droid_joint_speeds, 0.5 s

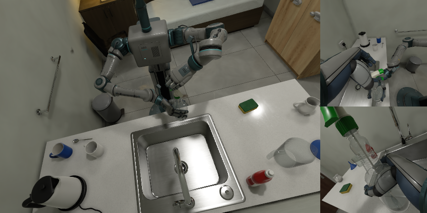R joints 72 32 96 104 25 22 -62, 541 172 148, -9 95 -31, 99 11 3, 54, tips 16 12 121, 20 85 123, 4 79 124, -13 94 121, -29 89 104. L joints 122 41 84 63 2 -111 23, 529 132 385, -41 -28 -87, -55 83 -1, 46, tips 15 -17 122, 21 -78 123, 4 -78 123, -13 -78 119, -28 -80 107. Torso joints 830. Camera 1036 147 961, -53 -12 -84, 5 98 -17

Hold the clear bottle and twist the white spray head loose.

[0.01, -0.01, -0.01, -0.02, 0.00, -0.02, -0.01, 0.57, -0.003, 0.000, 0.000, 0.002, 0.000, 0.000, 0.000, 0.000, 0.000, 0.000, 0.000, 0.000, 0.000, 0.000, 0.000, -0.03, 0.01, 0.00, 0.00, -0.02, 0.03, -0.05, 0.52, 0.000, 0.000, 0.000, 0.000, 0.002, 0.000, 0.001, 0.003, 0.000, 0.000, 0.002, 0.000, 0.000, 0.000, 0.000, 0.000]
